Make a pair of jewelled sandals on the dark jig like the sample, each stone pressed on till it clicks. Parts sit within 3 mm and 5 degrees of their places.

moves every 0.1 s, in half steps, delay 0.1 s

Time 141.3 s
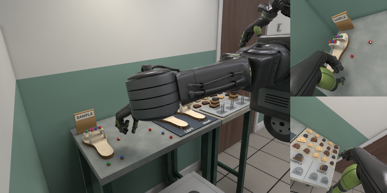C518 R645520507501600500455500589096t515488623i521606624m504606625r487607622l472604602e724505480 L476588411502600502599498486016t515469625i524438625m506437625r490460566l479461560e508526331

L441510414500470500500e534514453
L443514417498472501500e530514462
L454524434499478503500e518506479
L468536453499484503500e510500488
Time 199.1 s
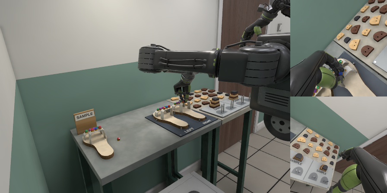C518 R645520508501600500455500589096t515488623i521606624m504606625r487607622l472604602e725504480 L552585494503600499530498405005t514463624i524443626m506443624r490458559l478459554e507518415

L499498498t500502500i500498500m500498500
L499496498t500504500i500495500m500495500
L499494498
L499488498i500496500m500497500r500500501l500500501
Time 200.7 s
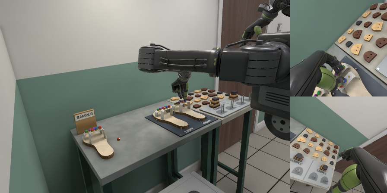C518 R645520507500600500455500589096t515488623i521606624m504606625r487607622l472604602e725504480 L550583498509600502530500405015t514468623i524437626m507438626r490459565l478460558e507518414

hold
L498518496l501501501
L498500496t502502502
L498482496t502502502
L499480498t502502501
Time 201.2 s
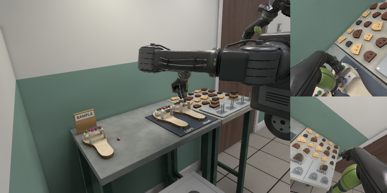C518 R645520508501600500455500589096t515488623i521606624m504606625r487607622l472604602e725504480 L550582498509600501530498405016t515469625i524437626m507438626r490460566l479461559e507517414

Lt500499500
Lt499499499
hold
hold
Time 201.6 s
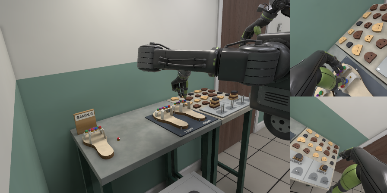C518 R645520507501600500455500589096t515488623i521606624m504606625r487607622l472604602e725504479 L550580498509600502530499405016t516469625i524437626m507438626r490460566l479461559e507517414

L499488498
L495476496
L482464483501502502500
L463464468501506502500e478478455
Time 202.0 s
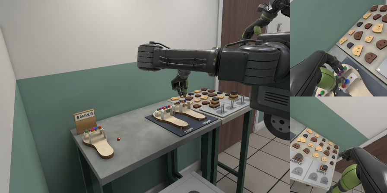C518 R645520508501600500455500589096t515488623i521606624m504606625r487607622l472604602e725504479 L549577498509600502530499405016t515469624i524437626m507438626r490460566l479461559e506515411

L438482451500510500500e467490429
L422504437500512500500e464504410
L414516432500514500500e468512406
L414520432499514503500e474516403
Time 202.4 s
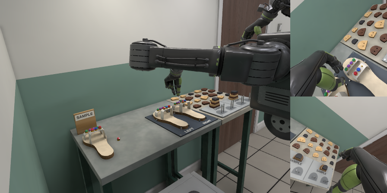C518 R645520507501600500455500589096t515488623i521606624m504606625r487607622l472604602e725504480 L535575487508600501522500403016t515469624i524437626m507438626r490460566l479461559e498515393

L414518432501512502500e482516406
L416520431500512500500e489516406
L415516434500514500500e495512414
L415518434499514503500
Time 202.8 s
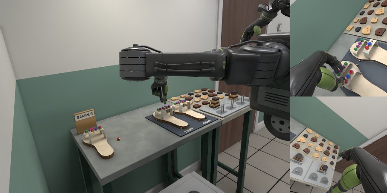C518 R645520507501600500455500589096t515488623i521606624m504606625r487607622l472604602e725504480 L516580472507600501513500401016t515469624i524437626m507438626r490460566l479461559e496518372

L415518434499514503500
L414520432499514503500
L415516434499514503500
L415518434499514503500
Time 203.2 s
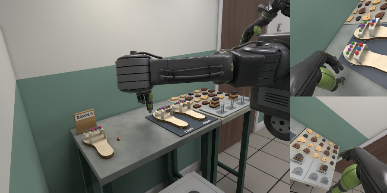C518 R645520507501600500455500589096t515488623i521606624m504606625r487607622l472604602e725504480 L497584457506600500503500400016t515469624i524437626m507438626r490460566l479461559e497521358

L415518434501514502500
L417518433501514502500
L417520433499514503500
L419522437499514503500
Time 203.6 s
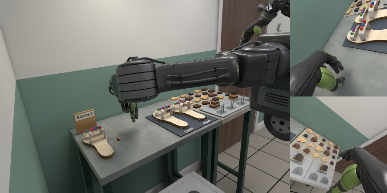C518 R645520507501600500455500589096t515488623i521606624m504606625r487607622l472604602e725504480 L478589442505600500493500400016t515469624i524437626m507438626r490460566l479461559e499523351

L435532451498512501500
L457540466498508501500
L479536482
L494526492e496498509
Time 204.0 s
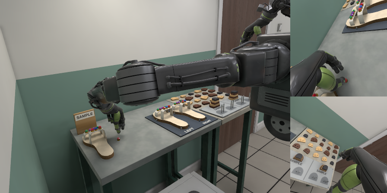C518 R645520507501600500455500589096t515488623i521606624m504606625r487607622l472604602e725504480 L465596432504600498486499401016t515469624i524437626m507438626r490460566l479461559e498525352

L502512499
L503500501501500502500
hold
hold
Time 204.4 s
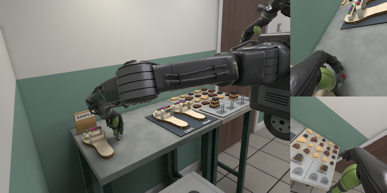C518 R645520507501600500455500589096t515488623i521606624m504606625r487607622l472604602e725504480 L465599432503600498485499401016t515469624i524437626m507438626r490460566l479461559e498524353

hold
hold
L503496501
L505496502
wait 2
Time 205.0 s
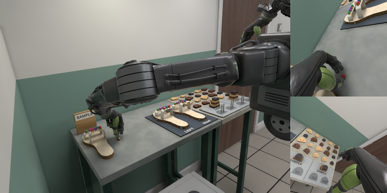C518 R645520507501600500455500589096t515488623i521606624m504606625r487607622l472604602e725504480 L465599432503600498485499401016t515469624i524437626m507438626r490460566l479461559e498524353

hold
L499506498
L494516497499502503500
L496520497
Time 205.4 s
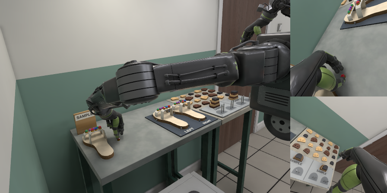C518 R645520507501600500455500589096t515488623i521606624m504606625r487607622l472604602e725504480 L464601432503600498485499401016t515469624i524437626m507438626r490460566l479461559e498525354

L499518498t500495500i500506500m500506500
L502512499
L502504499t500495500i500506500m500506500
Li499507500m500506500
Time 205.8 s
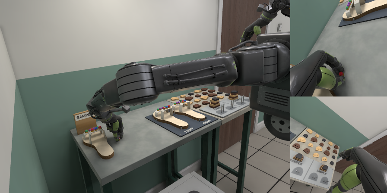C518 R645520507501600500455500589096t515488623i521606624m504606625r487607622l472604602e725504480 L464604432502600498484499401008t515466625i524442626m507443626r490460566l479461559e498526355

Lt500498499i499502499m500502499
Lt500493498i499503498m499502498r500500498l500500499
Lr500500497l500500497
hold
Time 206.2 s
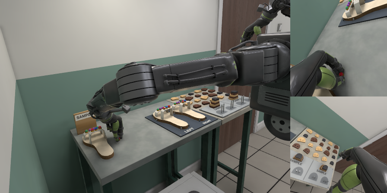C518 R645520507501600500455500589096t515488623i521606624m504606625r487607622l472604602e725504480 L464604432502600498484498401006t515465624i524444625m506444625r490460564l479461558e498526355

L502498499t501495498r500500497l501499497
L502490499
L503476501
L510454506t501496499r500499498l500499499
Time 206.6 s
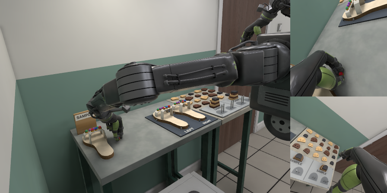C518 R645520507501600500455500589096t515488623i521606624m504606625r487607622l472604602e725504480 L464602432502600498484498401006t515464624i524443625m506444625r490460562l479460555e498525354

L524440515500498500500
L547440529500494500500r500499499
L569448545500492500500
L582460556500492500500
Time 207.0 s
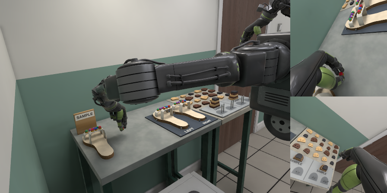C518 R645520507501600500455500589096t515488623i521606624m504606625r487607622l472604602e725504480 L473590438502600498488498401006t515465624i524443625m506444625r490459560l479459555e499523351

L586470561500490500500
L589476561500490500500
Re502500499 L590478559500490500500e493486533
L590478559500490500500
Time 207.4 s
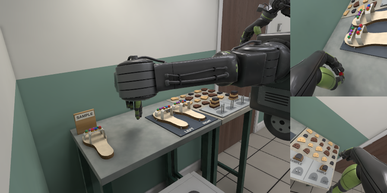C518 R645520507501600500455500589096t515488623i521606624m504606625r487607622l472604602e725504480 L492585452502600498495498400006t515465624i524443625m506444625r490459560l479459555e497521356

L588476560502490499500
L587478558502490499500
L587478558500490500500
L587476558500488500500e498478578
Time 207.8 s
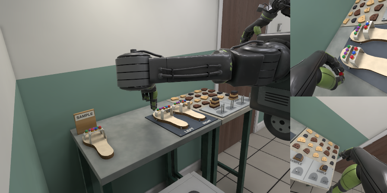C518 R645520507501600500455500589096t515488623i521606624m504606625r487607622l472604602e725504480 L511581465502600498502498400006t515465624i524443625m506444625r490459560l479459555e496519369

L588476560500488500500
L587478558500490500500
L587478558499490498500
L587478558500490500500
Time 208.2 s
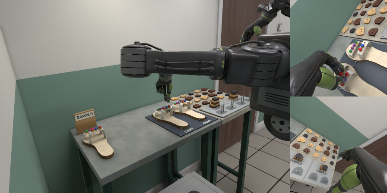C518 R645520508501600500455500589096t515488623i521606624m504606625r487607622l472604602e725504480 L531576479502600498510498401006t515465624i524443625m506444625r490459560l479459555e497514388

L585480559502490499500e531478597
L585488559502490499500e539482599
L581500554500490500500
L562524540500494500500
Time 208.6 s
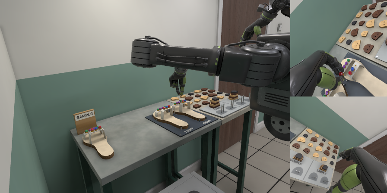C518 R645520508501600500455500589096t515488623i521606624m504606625r487607622l472604602e725504479 L550574493502600499517498402006t515465624i524443625m506444625r490459560l479459555e505511409

L537544523502496499500
L515540508
L504526500
L501512497500500500500
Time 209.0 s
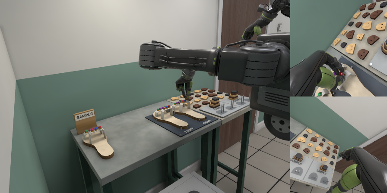C518 R645520508501600500455500589096t515488623i521606624m504606625r487607622l472604602e725504479 L555582496503600499519499402006t515465624i524443625m506444625r490459560l479459555e508516416

hold
hold
hold
Lt500496499m500502500
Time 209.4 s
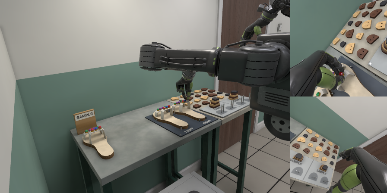C518 R645520508501600500455500589096t515488623i521606624m504606625r487607622l472604602e725504479 L555583496503600499519498402006t515465624i524443625m506444625r490459560l479459555e508517416

hold
L496498497
L495498496
hold
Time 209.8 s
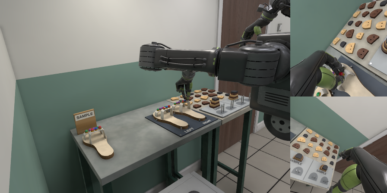C518 R645520508501600500455500589096t515488623i521606624m504606625r487607622l472604602e725504479 L555583496503600499519498402006t515465624i524444625m506444626r490459560l479459555e508517416

hold
hold
L502504499
L504510503502500499500
L502512504
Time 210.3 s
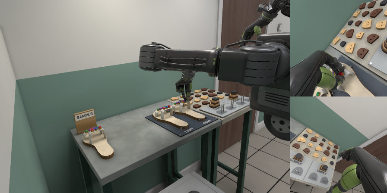C518 R645520508501600500455500589096t515488623i521606624m504606625r487607622l472604602e725504479 L555584496503600499519499402006t515465624i524444625m506444626r490459560l479459555e508518416

L500510500
hold
hold
hold
